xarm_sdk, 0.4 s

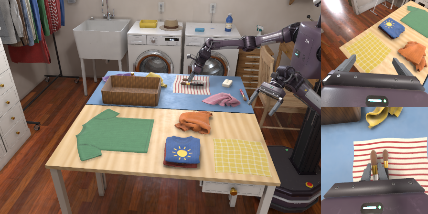R 745 -231 68, 43 -4 -90, -10 -100 0, 19. L 479 389 208, 58 40 -71, 57 -82 0, 110. Base. Camera 975 1482 870, -1 -86 -51, -100 1 0
right.set_servo_cartesian([744.7, -231.4, 67.6, -179.9, -25.7, -5.7])
right.set_gripper_position(149)
left.set_servo_cartesian([479.4, 388.8, 208.4, 179.7, -45.0, 35.1])
left.set_gripper_position(850)
base.move(0.0, 0.0, 0.0)

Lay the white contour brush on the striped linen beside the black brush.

right.set_servo_cartesian([751.5, -253.0, 42.7, -180.2, -25.8, -5.1])
right.set_gripper_position(121)
left.set_servo_cartesian([479.5, 388.9, 208.3, 179.8, -45.1, 35.0])
